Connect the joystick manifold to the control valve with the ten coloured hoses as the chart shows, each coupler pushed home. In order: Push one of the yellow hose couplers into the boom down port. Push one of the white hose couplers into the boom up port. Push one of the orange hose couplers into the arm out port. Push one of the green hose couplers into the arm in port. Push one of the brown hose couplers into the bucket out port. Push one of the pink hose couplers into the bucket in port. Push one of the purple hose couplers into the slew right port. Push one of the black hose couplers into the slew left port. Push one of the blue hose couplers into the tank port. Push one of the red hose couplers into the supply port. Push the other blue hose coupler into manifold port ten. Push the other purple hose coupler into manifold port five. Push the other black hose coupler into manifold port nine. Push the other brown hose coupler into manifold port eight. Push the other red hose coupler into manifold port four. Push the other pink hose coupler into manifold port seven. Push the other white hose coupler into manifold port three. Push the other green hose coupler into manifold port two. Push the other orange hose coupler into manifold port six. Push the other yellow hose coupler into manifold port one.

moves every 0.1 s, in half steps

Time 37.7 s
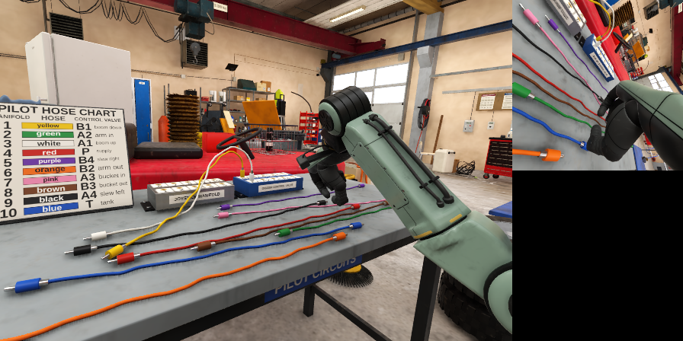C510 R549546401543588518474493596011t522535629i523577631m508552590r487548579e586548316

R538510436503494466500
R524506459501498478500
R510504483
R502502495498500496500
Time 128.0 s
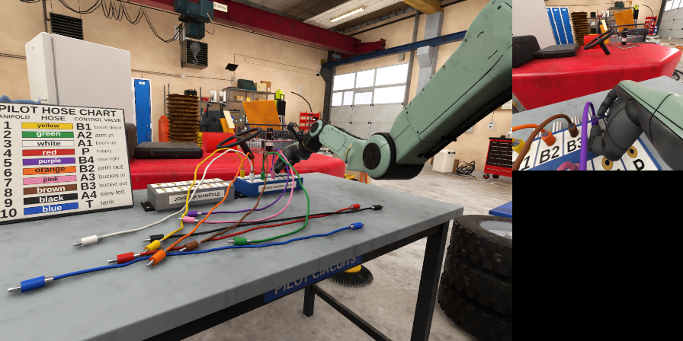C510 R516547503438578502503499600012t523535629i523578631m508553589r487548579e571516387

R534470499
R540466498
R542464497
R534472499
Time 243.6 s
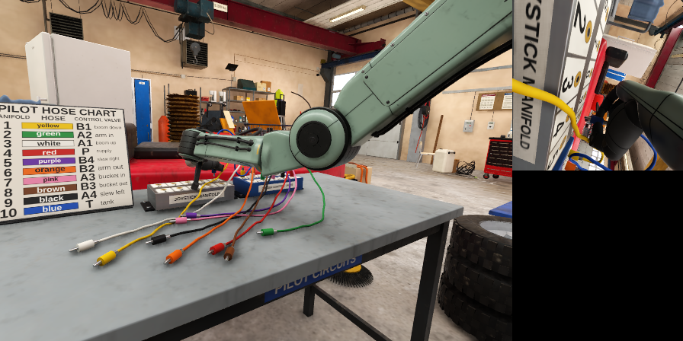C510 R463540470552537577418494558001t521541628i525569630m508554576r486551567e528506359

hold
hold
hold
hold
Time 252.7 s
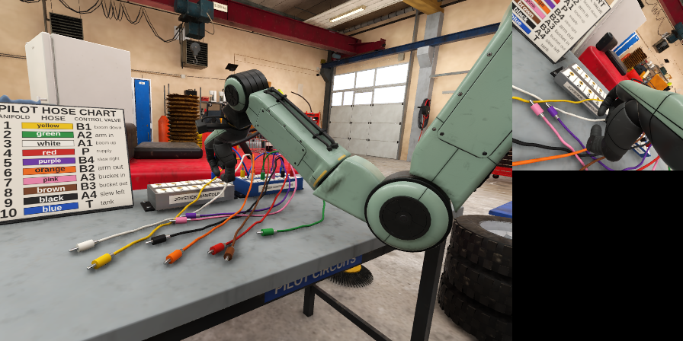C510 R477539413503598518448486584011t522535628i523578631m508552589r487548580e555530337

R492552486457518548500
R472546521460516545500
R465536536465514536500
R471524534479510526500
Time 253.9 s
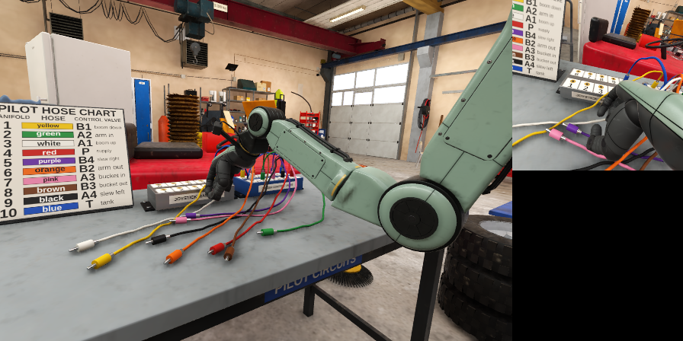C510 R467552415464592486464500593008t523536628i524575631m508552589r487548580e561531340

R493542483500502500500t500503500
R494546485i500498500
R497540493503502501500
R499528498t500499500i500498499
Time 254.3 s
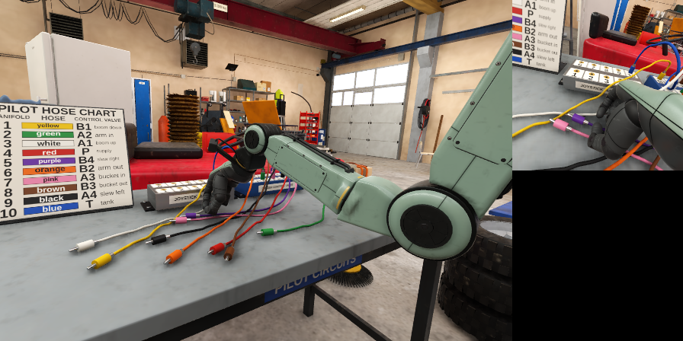C510 R466561413463592487465500594004t523540628i524572631m508552589r487548580e563532337

R499520498t500504498i501493497m500500498r500501498
R499512498t500501500i499500500m500500501r500501500
Rm500500501
R500502500i499505502r500500501
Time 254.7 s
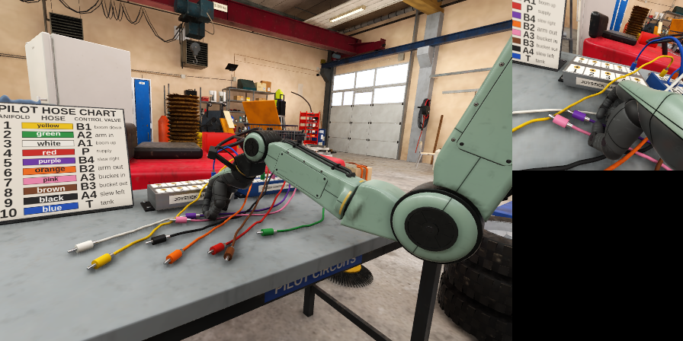C510 R466564412463592487466499594001t523541628i524570630m508552590r487549579e563533336

hold
Rt500500501
Rt499499501i499504502
Rt500495500i499507501
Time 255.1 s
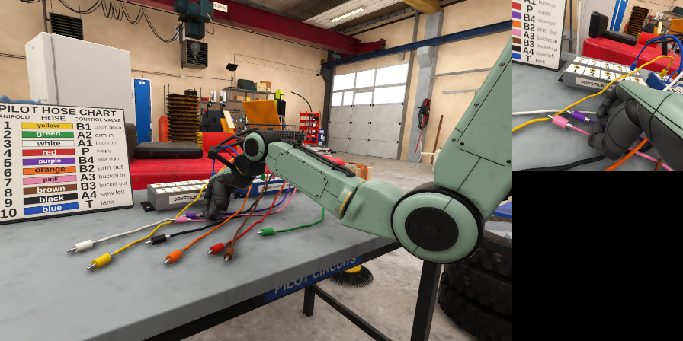C510 R466564412463592487466499594003t522540629i524572630m508552590r487549580e563533336

Rt500493500i499509501
Rt500493500i499508500
Rt500495500i499506500
R500502500
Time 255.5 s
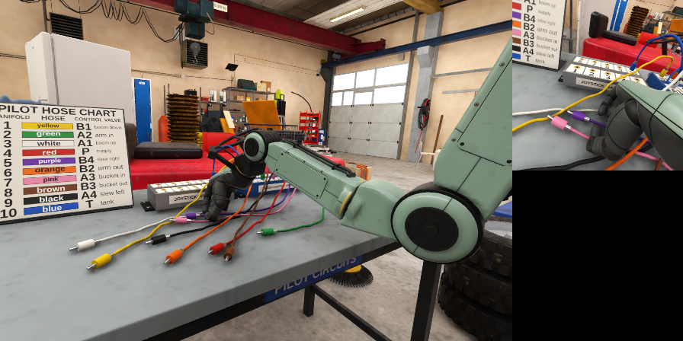C510 R466564412463592487466499594014t522533628i523580630m508552590r487549580e563533336

R501502497i499502501
R498502496i500500501
R496502495t500500501i500499501
R486502493t499501501i500498500
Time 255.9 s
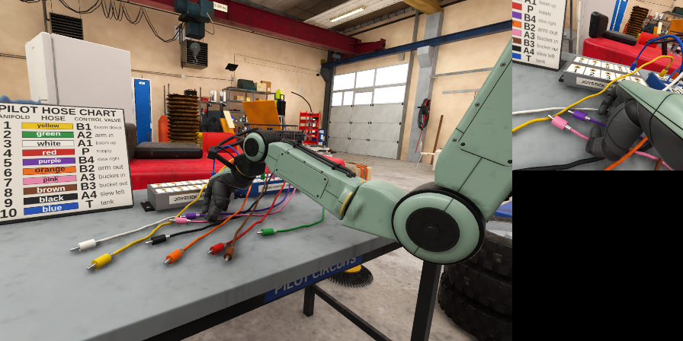C510 R466564412463592487466499594016t522532628i523582631m508552590r487549580e564533336

R474502489i500497500
R467502488i500497500
R467502488t500501500
R474504489t501501500i500498500
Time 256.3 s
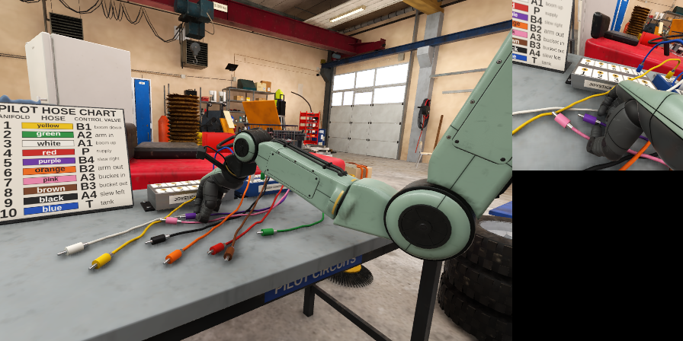C510 R460564410463592487466499594013t521534629i523578631m508552590r487549580e560532337

R482508493t501501500
Rt501501500
hold
hold
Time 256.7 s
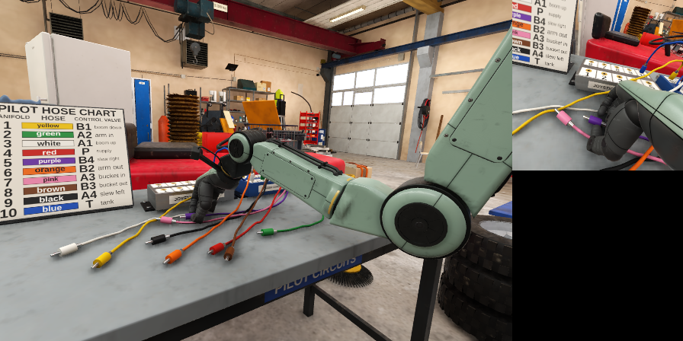C510 R458564409463592487466499594011t522535629i523577630m508552590r487549580e559531337

Rt500502500i500497500
R497504499t500504500i500495500
hold
Ri500495500
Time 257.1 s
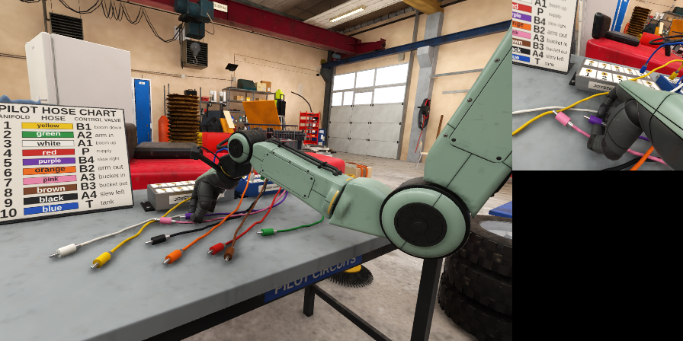C510 R458564409463592487466499594007t522538629i524574630m508552590r487549580e559531337

Rt500502500i500495500
Rt500502500
Rt500502500i501495500
Rt501503498i501495498m500500499
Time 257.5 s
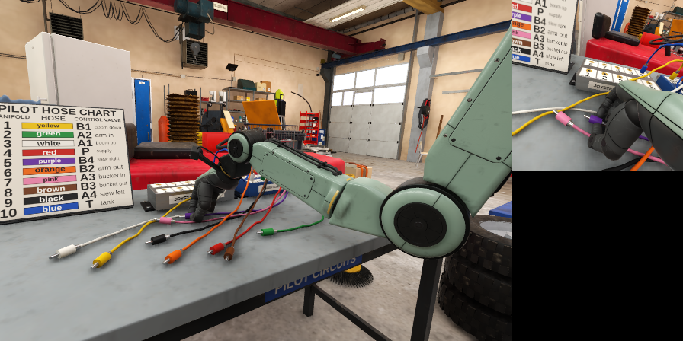C510 R458564409463592487466499594003t522539629i524571631m508552590r487549580e559531337

Rt501512494i502487494m500500497r500500497
Rt503521489i504481488m500499496
Rt503522488i505480487m500500496r500500496
Ri504480488m500500496r500500497
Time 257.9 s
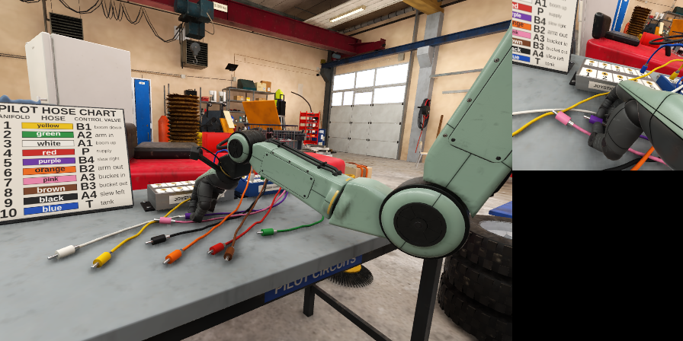C510 R457564409463592487466499594000t522541628i525568630m508552586r487549576e559531337

Rm500500496r500500497
Rt503521489m500500496r500500497
Rm500500496r500501497
hold
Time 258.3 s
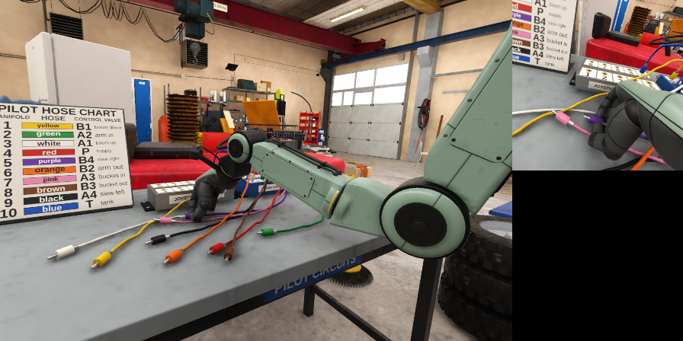C510 R458564409463592487466499594000t522541628i525568630m508552581r487549572e559531337

Rt503522488i504479487m500500496r500501497
hold
R499496498m500501497r500501497
R499486498
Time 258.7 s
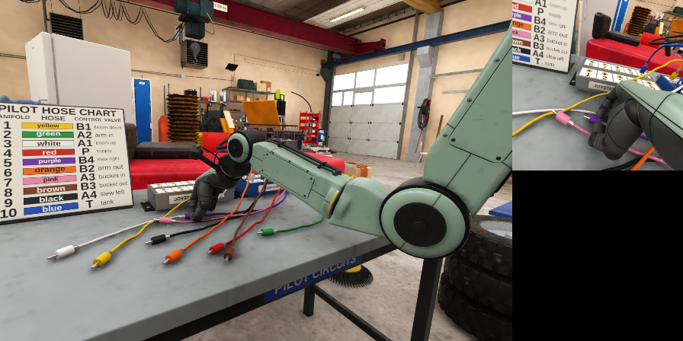C510 R457564409463592487466499594000t522541628i524568630m508552577r487550569e559531337

R499458503504498494500
R497428508510496487500
R495402515520492474500
R495388519531486461500
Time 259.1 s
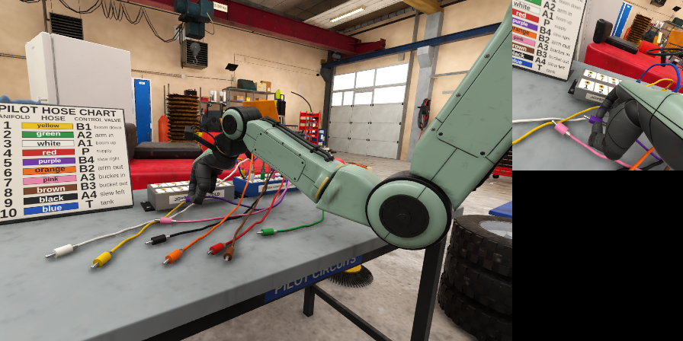C510 R458550411473596494462495593000t522541628i524568631m508553576r486551568e553529340

R494382522538484451500
R495382524541482448500
R495384528541482448500
R497394534541482448500
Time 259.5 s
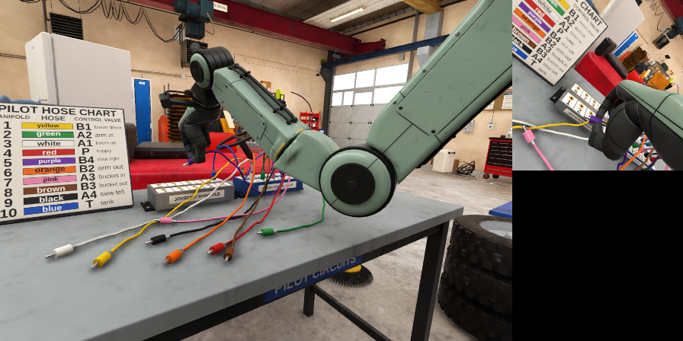C510 R458524417509597523447485583000t522541628i524568631m508553576r486551568e536519345

R502418556543482447500
R505448578543482447500
R507480595542482450500
R510506602542482450500
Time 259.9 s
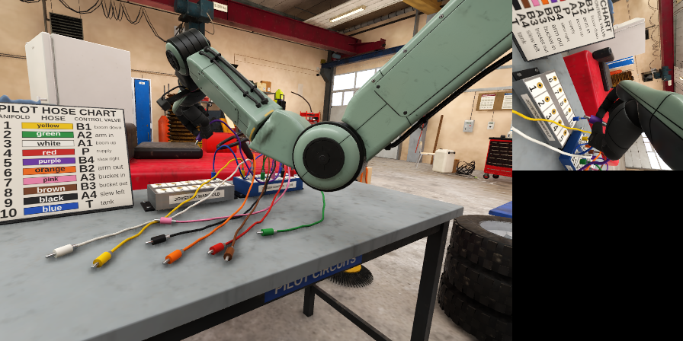C510 R460511435538575554430486570000t522541628i524568631m508553576r486551568e528512348

R512542595543482452500
R510572580540484455500
R510590559529486466500
R509596537518490481500
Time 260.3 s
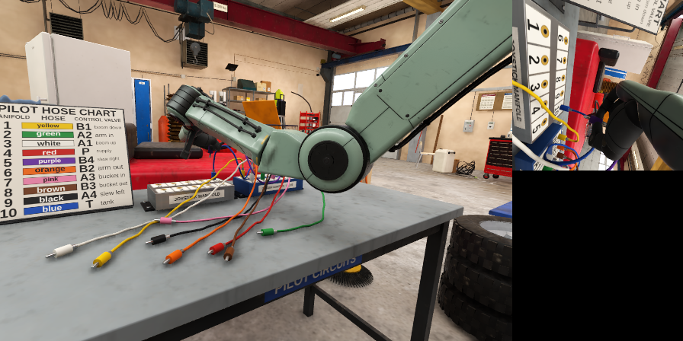C510 R463523453552543574420494559000t522541628i524568631m508553576r486551568e531514350

R509588520510494492500
R507574510
R508548503
R513526499
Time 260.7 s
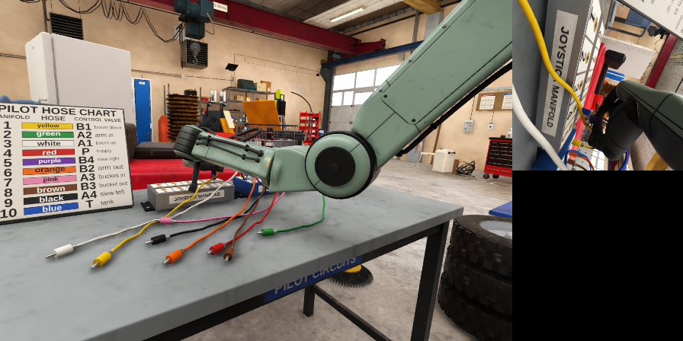C510 R465539456552537577418495557000t522541628i524568631m508553576r486551568e533516349

R521510498
R529502497
R527498497
R519498499
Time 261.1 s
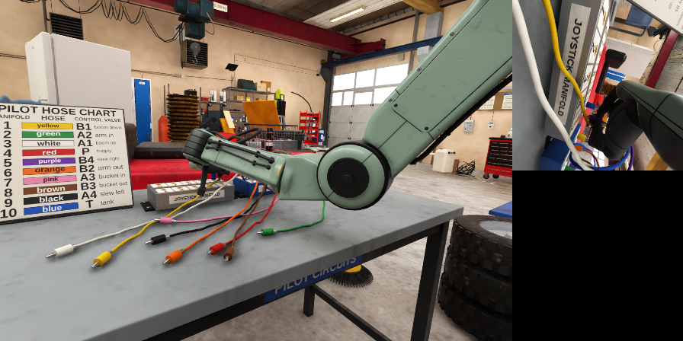C510 R470540456551538577418494557000t522541628i524568631m508553576r486551568e538519348

R511498500
hold
hold
hold
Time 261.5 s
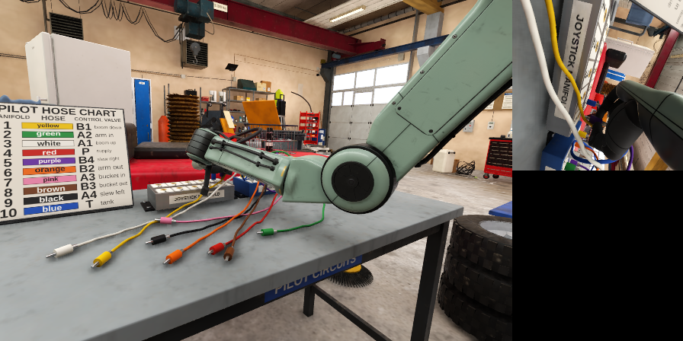C510 R472540456551538577418494557000t522541628i524568631m508553576r486551568e539520347

R500504500
R497510499
R497516499
R500518500
